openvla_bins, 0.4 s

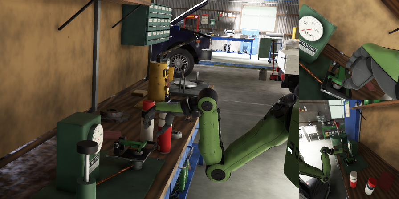R 11 105 1324, -48 81 34, -82 -56 16, 32, tips 15 23 125, 21 70 125, 4 70 125, -12 71 121. Camera 552, 6 -97 -22

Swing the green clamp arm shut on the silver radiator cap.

done
